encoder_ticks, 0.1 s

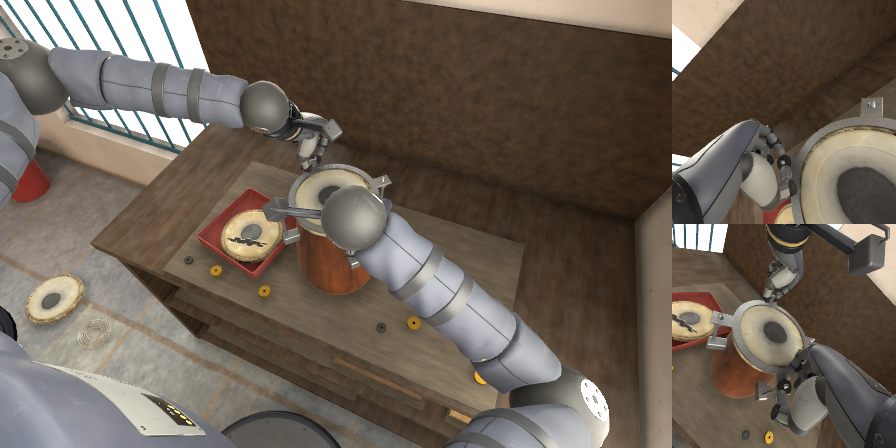R joints 54 31 -56 126 37 -98 55, 470 -65 269, 0 0 -100, 96 26 0, 8, tips 18 30 107, 18 62 108, 6 44 68, -10 42 60, -21 41 55. L joints 99 28 -107 96 60 -66 79, 613 82 270, 0 0 -100, -100 -2 0, 7, tips 18 -30 107, 18 -62 108, 6 -44 67, -10 -42 59, -22 -41 53. Torso joints 750. Base. Camera 143 -209 789, 53 29 -80, 43 -90 -4
2664,2400,1406,3483,2471,929,2678,8,18,30,107,18,62,108,6,44,68,-10,42,60,-21,41,55,3178,2366,831,3141,2726,1300,2951,7,18,-30,107,18,-62,108,6,-44,67,-10,-42,59,-22,-41,53,750,0,0,2048

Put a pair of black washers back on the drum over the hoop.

2663,2405,1408,3482,2479,940,2663,8,18,29,107,18,63,108,6,44,68,-10,42,60,-21,40,54,3177,2363,832,3140,2724,1291,2963,8,18,-29,107,18,-62,108,6,-44,67,-10,-42,58,-21,-40,54,750,0,0,2048
